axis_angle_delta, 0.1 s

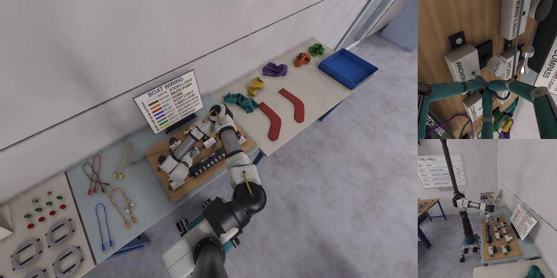R 468 -217 71, 53 -54 -66, 47 -45 75, 8, tips 0 -15 199, 7 4 201, -7 4 201. Base. Camera 32 -44 1103, 38 -27 -89, -59 -81 0

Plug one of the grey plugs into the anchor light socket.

position: 0.0 0.1 -0.7; rotation: 0.87 -0.48 0.06 0.5; gripper: 0.0; thumb: 0.0 0.0 0.0; index: -1.0 -0.1 -0.3; middle: 1.0 -0.1 -0.3
